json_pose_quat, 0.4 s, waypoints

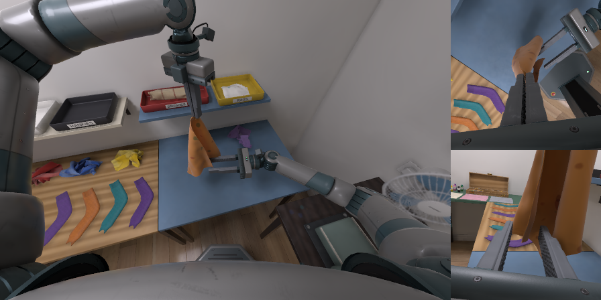R 482 59 253, -5 100 -6, 100 5 -1, 43. L 530 93 495, 0 0 -100, -48 -88 0, 2. Base. Head 0 52. Camera 132 0 807, 62 0 -79, 0 -100 0
{"right": {"position": [0.482, 0.059, 0.253], "rotation": [0.498, -0.503, -0.528, -0.469], "gripper": 0.043}, "left": {"position": [0.530, 0.093, 0.495], "rotation": [0.001, -0.969, 0.247, 0.000], "gripper": 0.002}, "base": [0.000, 0.000, 0.000], "head": [-0.001, 0.902]}

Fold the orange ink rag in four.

{"right": {"position": [0.482, 0.060, 0.253], "rotation": [0.501, -0.500, -0.531, -0.466], "gripper": 0.003}, "left": {"position": [0.530, 0.092, 0.495], "gripper": 0.000}, "base": [0.000, 0.000, -0.001], "head": [-0.001, 0.901]}
